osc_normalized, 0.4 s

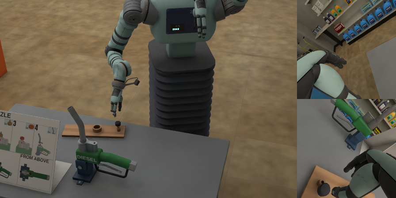R 284 -356 114, 1 -1 -100, 88 -48 1, 23, tips 13 14 104, 13 64 105, 5 37 63. L 444 -24 583, 0 0 -100, -100 0 0, 81, tips 13 10 103, 18 -89 104, 3 -90 105. Base. Camera 1943 -380 1262, -83 9 -55, 11 99 -1

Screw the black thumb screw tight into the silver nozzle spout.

[-0.067, 0.016, -0.208, 0.000, 0.000, 0.000, 0.43, 0.000, 0.000, 0.000, 0.000, 0.000, 0.000, 0.000, 0.000, 0.000, -0.003, 0.001, -0.001, 0.000, 0.000, 0.000, -1.00, 0.000, 0.000, 0.000, 0.000, 0.000, 0.000, 0.000, 0.000, 0.000, 0.000, 0.000, 0.000]
